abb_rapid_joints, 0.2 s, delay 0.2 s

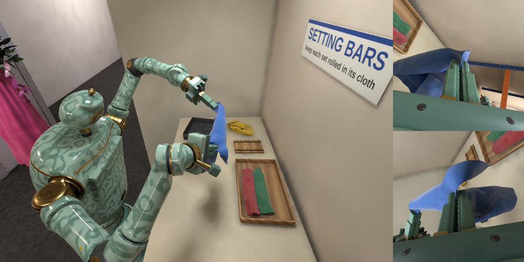R joints 101 37 -45 90 116 -86 -76, 621 -118 369, 50 73 -47, -15 -46 -88, 2. L joints 167 25 -136 90 -44 25 67, 626 65 431, 71 -57 -42, 11 -50 86, 2. Torso joints 227. Base. Camera 614 -609 786, -7 82 -57, 100 5 -5
T_ROB_R: MoveAbsJ [101.2,36.8,-44.6,89.5,116.4,-85.5,-76.5], vmax, fine, tool0;
T_ROB_R: g_MoveTo 2.2;
T_ROB_L: MoveAbsJ [167.5,25.0,-135.6,90.5,-43.7,25.4,67.4], vmax, fine, tool0;
T_ROB_L: g_MoveTo 1.9;
Set_torso [227.0];
Set_base [0.0,0.0,0.0];

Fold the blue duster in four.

T_ROB_R: MoveAbsJ [99.1,37.5,-44.6,92.2,114.2,-83.9,-77.0], vmax, fine, tool0;
T_ROB_R: g_MoveTo 0.0;
T_ROB_L: MoveAbsJ [167.6,21.4,-133.3,81.1,-47.2,42.6,73.2], vmax, fine, tool0;
T_ROB_L: g_MoveTo 2.1;
Set_base [-0.2,0.0,0.0];
